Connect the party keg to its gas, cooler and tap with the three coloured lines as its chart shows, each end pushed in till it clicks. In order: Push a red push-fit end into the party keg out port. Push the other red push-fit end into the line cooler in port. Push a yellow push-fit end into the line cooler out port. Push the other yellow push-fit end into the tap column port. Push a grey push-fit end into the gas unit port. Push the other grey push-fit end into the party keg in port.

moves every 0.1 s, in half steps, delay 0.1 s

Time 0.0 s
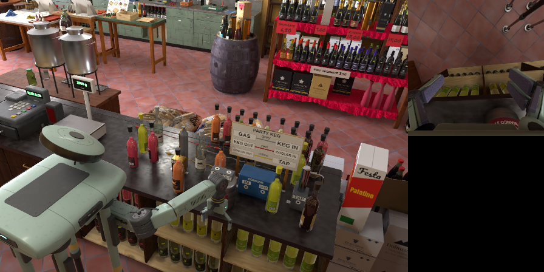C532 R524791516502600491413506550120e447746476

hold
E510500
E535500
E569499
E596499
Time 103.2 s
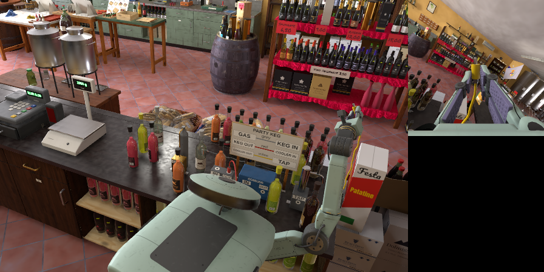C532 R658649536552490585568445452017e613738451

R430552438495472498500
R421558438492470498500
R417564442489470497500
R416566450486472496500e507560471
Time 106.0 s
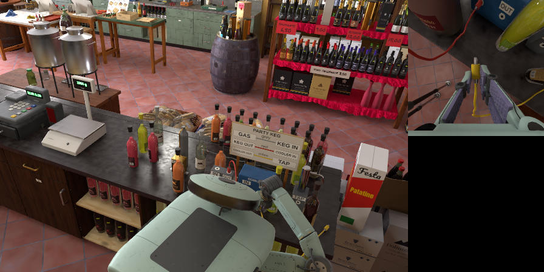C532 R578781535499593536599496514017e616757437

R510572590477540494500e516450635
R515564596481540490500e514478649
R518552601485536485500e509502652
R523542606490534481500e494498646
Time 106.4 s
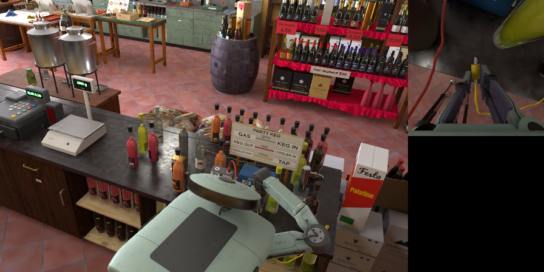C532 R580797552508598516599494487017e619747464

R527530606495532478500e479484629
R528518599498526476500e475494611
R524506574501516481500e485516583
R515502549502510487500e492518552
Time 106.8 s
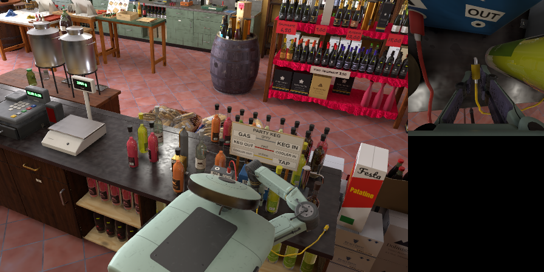C532 R585804573524597506592479466017e616746491

R509498525
hold
hold
hold
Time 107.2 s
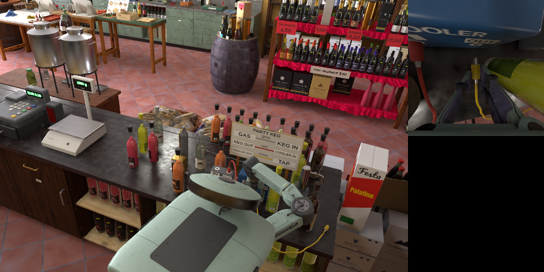C532 R587805579530595506589474461017e615748498

R504500512502502499500
R510500522502504499500
R511500524502504499500
R508500519
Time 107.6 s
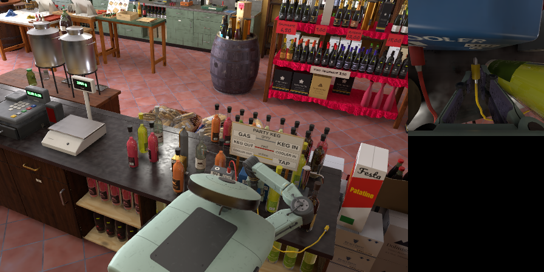C532 R588805582530595506588474460017e614748499

R506498515503502501500
R505500513
R506500511
R504500512
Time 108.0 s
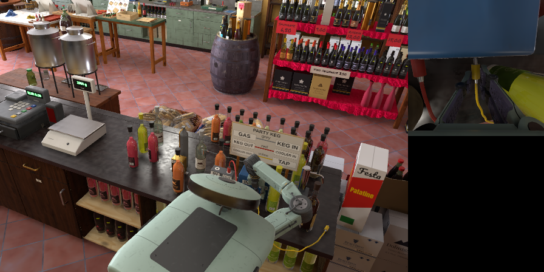C532 R589804585530595507587475458017e614749501

hold
hold
hold
R505500509
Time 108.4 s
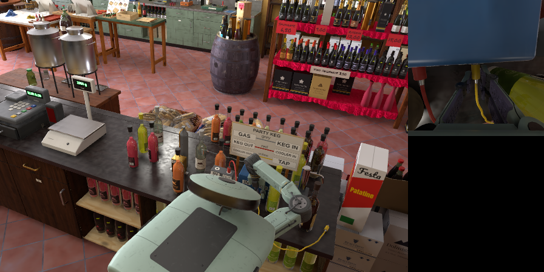C532 R590805586530595506587475458017e613749502

R508500514504500498500
R509500516
R509500516505500497500
R510500519
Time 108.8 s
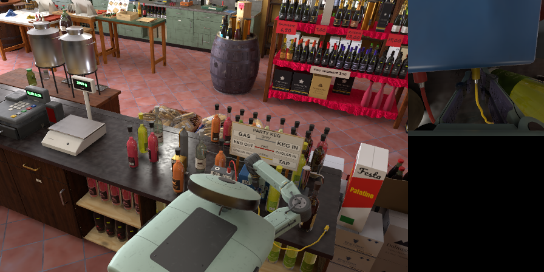C532 R590805587530595506587475458017e613749503

R510500519
R508500514
hold
hold
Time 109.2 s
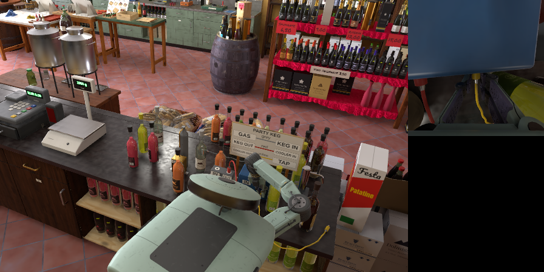C532 R591805588530595506587475458017e613749504

hold
hold
R504500507504500498500
R502498504502500499500
R500498500500500500500
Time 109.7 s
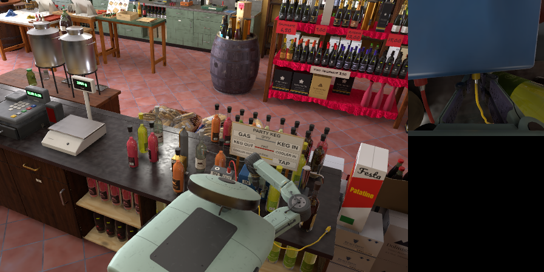C532 R591805588530595506587475458017e613749504

R498498496
hold
hold
R500498500500500500500
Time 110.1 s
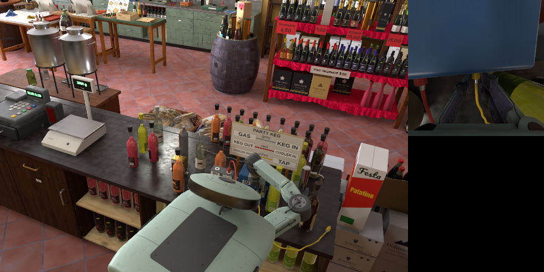C532 R591805588530595507587475458017e613749503

hold
hold
hold
R499500498500500500513
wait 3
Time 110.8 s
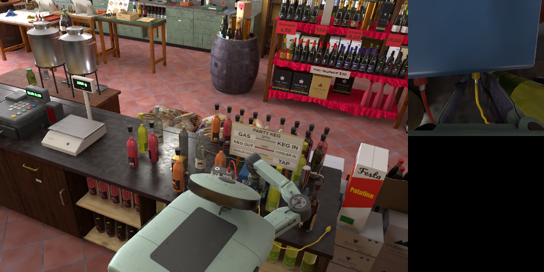C532 R591805588530595507587475458021e613749503

hold
hold
R495484498
R486468494498500501500
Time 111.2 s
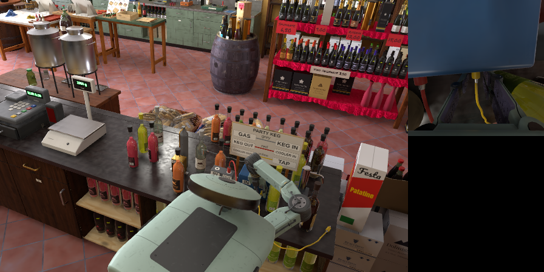C532 R591805588530595507587475458030e613749503

R469444485498496508500
R455428472499490514500
R452432440501484522500
R460452408503482526504
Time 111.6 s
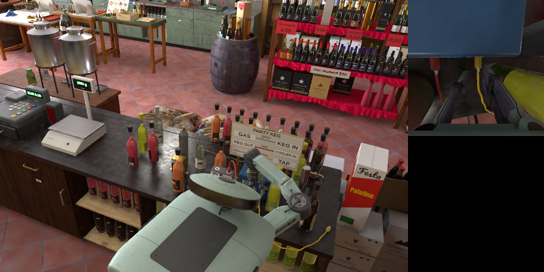C532 R585794585525597507590479461030e612745501

R492476391506484524500
R523492386509490518500e543550368
R552500386511496512500
R569504395510500506500
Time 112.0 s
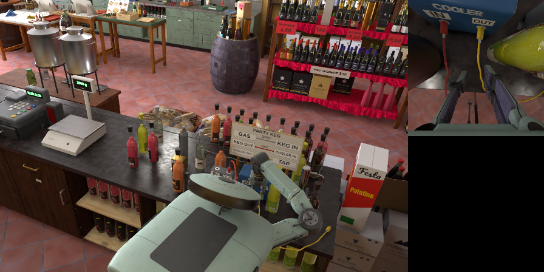C532 R582787564509599514596495471034e619750479

R581504402510504502500e493524347
R590504411510508497500e480520357
R599502418509510495500e477534372
R603504425509512495500
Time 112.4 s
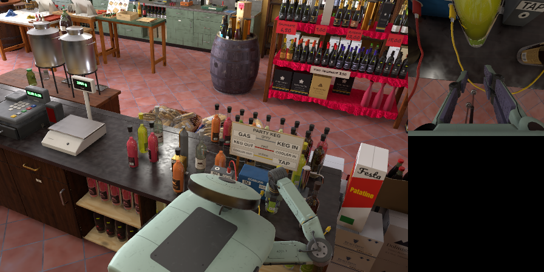C532 R598788543508597522595499469034e619757448

R605504434509514495500
R610504439511516494500
R617506447510518493500
R620508456508518494500
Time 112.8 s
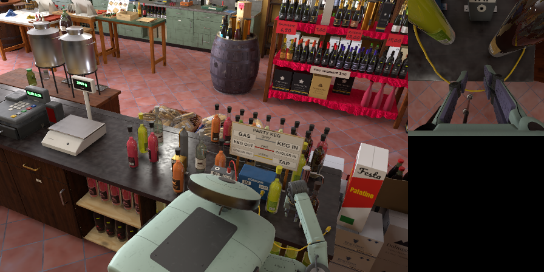C532 R620788529513595529591499460034e614767429

R623512468505518497500
R625516479504518500500
R621522497503520501500
R616530517500520504500
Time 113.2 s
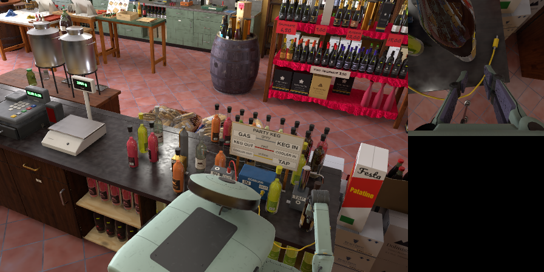C532 R646791521519593531586500448034e612772424

R595542542494516510500
R570548558491512514500
R540542553492506511500
R515528537494502506500
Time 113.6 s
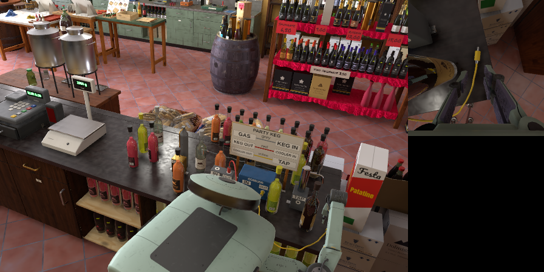C532 R666799528514595527579505439034e618772437

R503514519
hold
hold
hold
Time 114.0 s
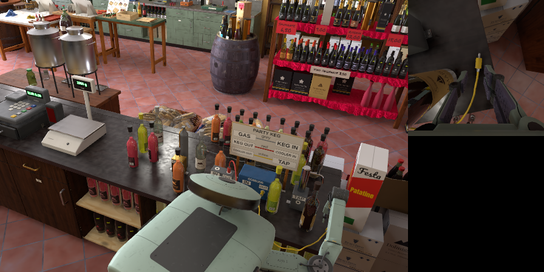C532 R668802533512596524578506438034e620773443

hold
R499500503
hold
R499500503
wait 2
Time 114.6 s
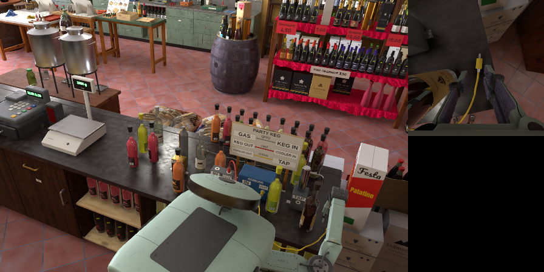C532 R668802533512596524578505438034e620773443

hold
R502504499500502500494
R504510500500506500500
R507522501500508500500
R510532502502508499500
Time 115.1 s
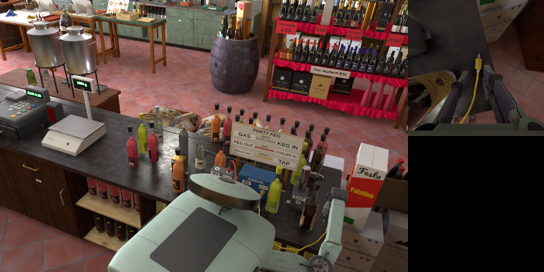C532 R668804533513596524577506436028e621773443

R509540504502508499500
R507542505
R506540508
R506536508500502500500
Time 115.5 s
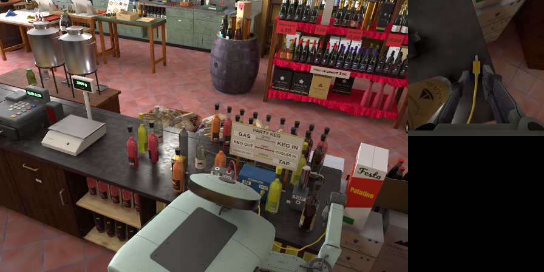C532 R670812534514596524574506433028e621777442

R504526507
R502516504e502514504
R501506502e501508502
Re499502503
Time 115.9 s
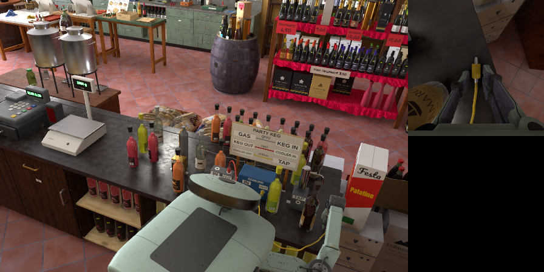C532 R671817535514596524573506432028e621780443

hold
hold
hold
hold
R500500500500500500472
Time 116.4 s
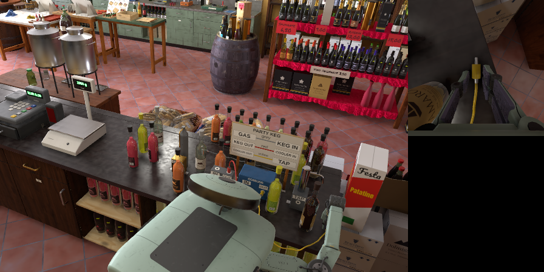C532 R671817536514596524573506432028e621780444

hold
hold
hold
hold
